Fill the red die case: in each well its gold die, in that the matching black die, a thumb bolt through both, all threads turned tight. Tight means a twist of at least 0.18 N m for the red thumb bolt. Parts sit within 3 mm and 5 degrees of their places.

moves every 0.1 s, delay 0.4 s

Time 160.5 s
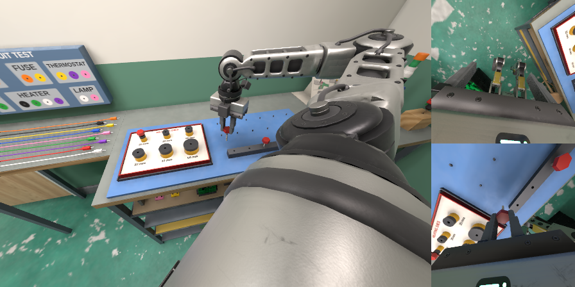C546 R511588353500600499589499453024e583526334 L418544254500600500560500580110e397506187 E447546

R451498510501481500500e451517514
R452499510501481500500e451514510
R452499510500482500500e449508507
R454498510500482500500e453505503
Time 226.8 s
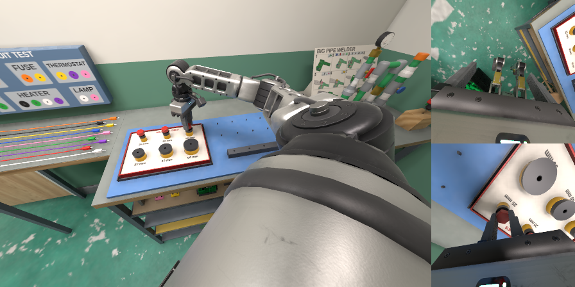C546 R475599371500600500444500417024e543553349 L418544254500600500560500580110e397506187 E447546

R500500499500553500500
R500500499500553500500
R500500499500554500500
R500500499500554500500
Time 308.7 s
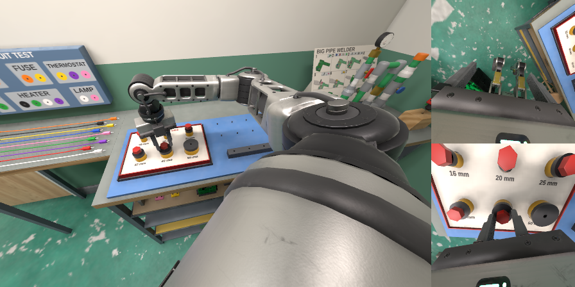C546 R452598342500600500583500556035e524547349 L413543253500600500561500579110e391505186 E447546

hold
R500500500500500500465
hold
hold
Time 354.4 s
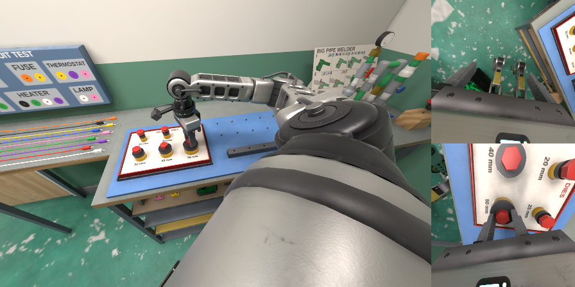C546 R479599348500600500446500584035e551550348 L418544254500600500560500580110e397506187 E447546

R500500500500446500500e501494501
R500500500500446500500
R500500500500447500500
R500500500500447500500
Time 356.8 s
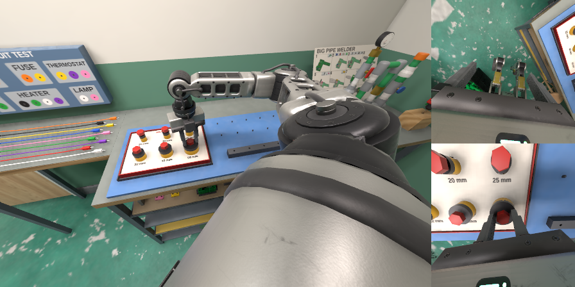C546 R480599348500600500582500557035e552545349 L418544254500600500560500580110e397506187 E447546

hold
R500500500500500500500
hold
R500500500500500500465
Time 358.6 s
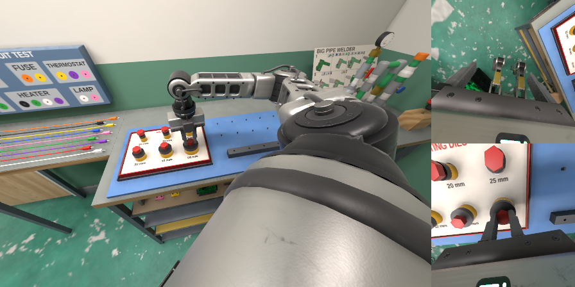C546 R479599348500600500599500511024e552547349 L418544254500600500560500580110e397506187 E447546

R500500501500551500500
R500500501500551500500
R500500501500550500500
R500500501500550500500
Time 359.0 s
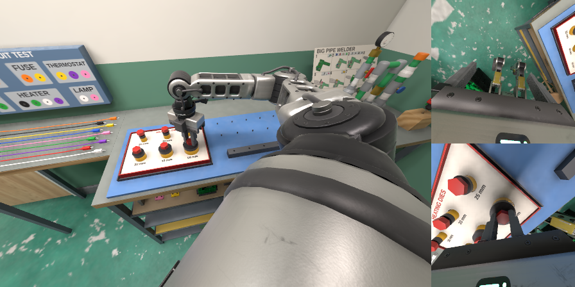C546 R480599348500600500584500446024e552547349 L418544254500600500560500580110e397506187 E447546

R500500501500551500500
R500500501500551500500
R500500501500551500500
R500500501500551500500e499500500
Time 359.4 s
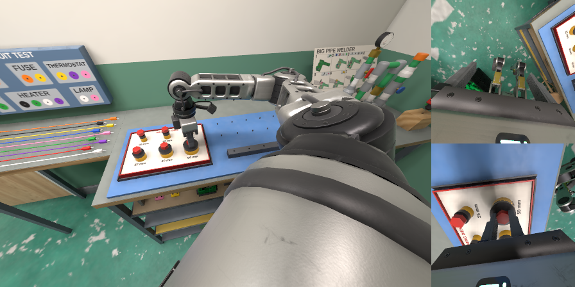C546 R475598347500600500523500403024e547546347 L413543253500600500561500579110e391505186 E447546

R500500501500551500500
R500500501500551500500
R500500501500551500500
R500500501500551500500
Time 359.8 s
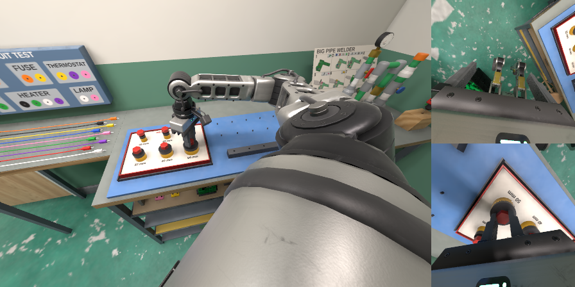C546 R475598346500600500441500419024e547547347 L413543253500600500561500579110e391505186 E447546

R500500501500551500500
R500500501500551500500
R500500501500551500500e501497501
R500500501500547500500
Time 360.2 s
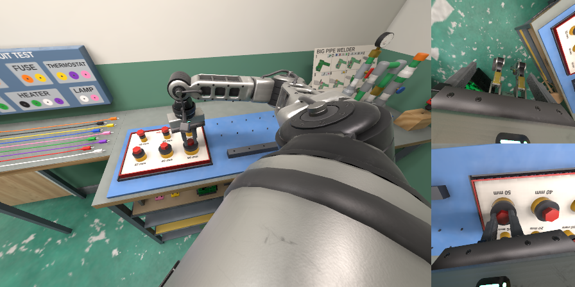C546 R475598346500600500404500474024e547548347 L413543253500600500561500579110e391505186 E447546

R500500501500530500500
R500500501500512500500
hold
hold
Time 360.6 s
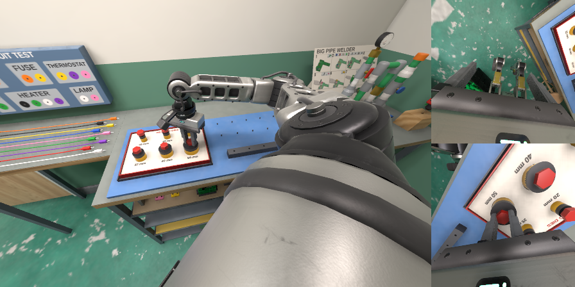C546 R475598346500600500412500548024e547548347 L413543253500600500561500579110e391505186 E447546

R500500501500501500536
hold
hold
hold
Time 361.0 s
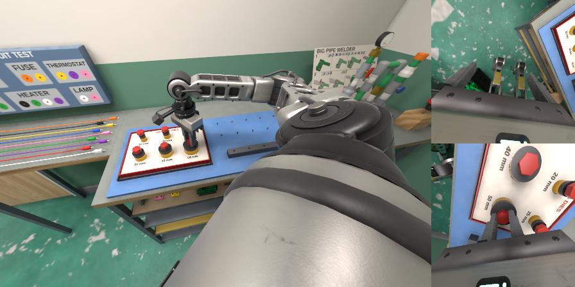C546 R479599348500600500427500568024e551549349 L418544254500600500560500580110e397506187 E447546

R500498500
R500490500
R501479499
R503469496
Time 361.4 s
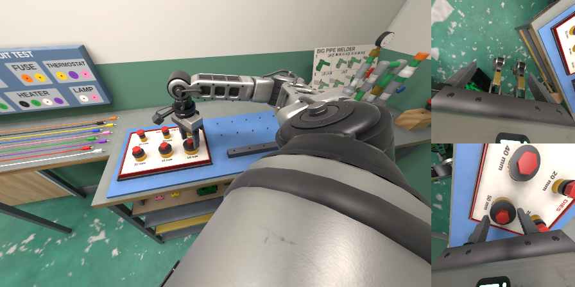C546 R479599348500600500427500569060e551549349 L418544254500600500560500580110e397506187 E447546

R505462494
R506459492
R506461492
R506468493
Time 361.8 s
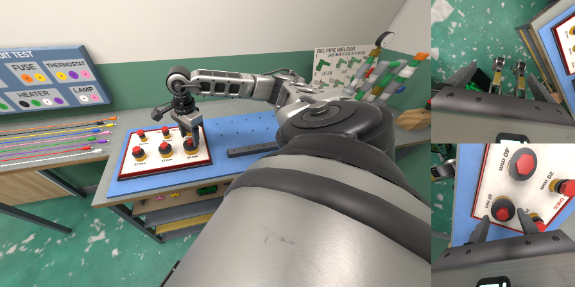C546 R480593348500600500427500569060e551547349 L418544254500600500560500580110e397506187 E447546

R504476494e500487502
R503484496e501487501
R502490498e502492501
R501496499
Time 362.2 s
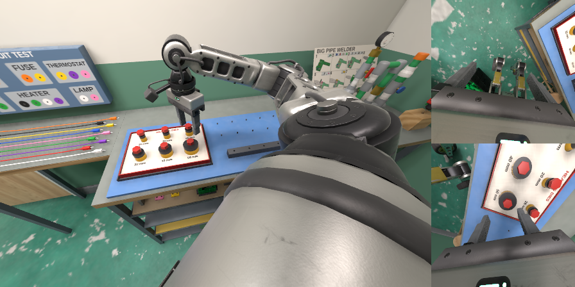C546 R482577345500600500427500569060e551544350 L418544254500600500560500580110e397506187 E447546

hold
hold
hold
hold
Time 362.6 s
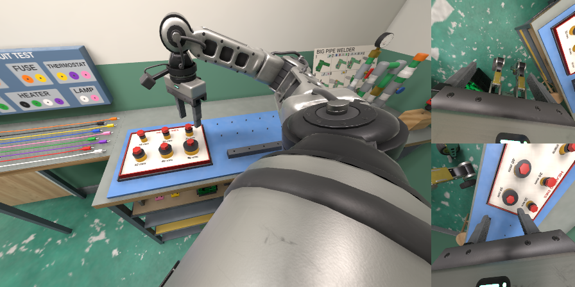C546 R479569341500600500428500569060e547538349 L413544253500600500561500579110e392506186 E447546

hold
hold
hold
hold
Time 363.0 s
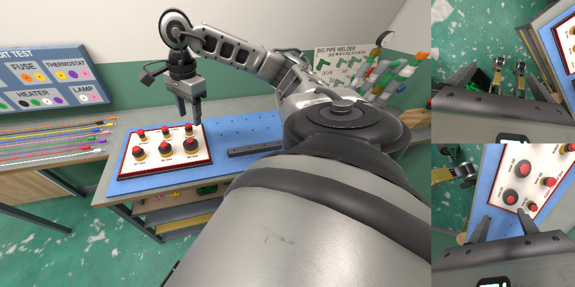C546 R484569343500600500427500569060e551538350 L418543254500600500560500580110e397506187 E447546

hold
hold
hold
hold
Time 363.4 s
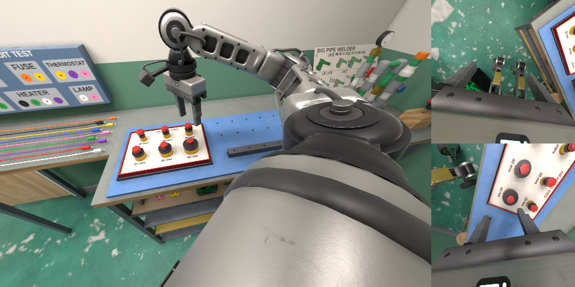C546 R484569343500600500427500569060e551538350 L418544254500600500560500580110e397506187 E447546

hold
hold
hold
hold
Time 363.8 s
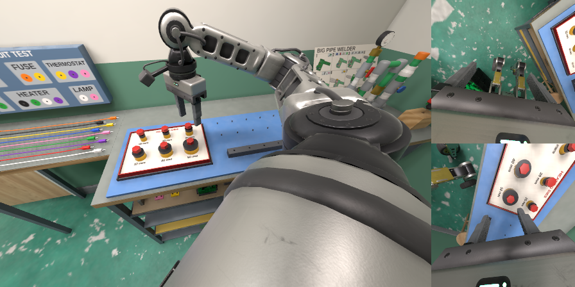C546 R484569343500600500427500569060e551538350 L418544254500600500560500580110e397506187 E447546

done
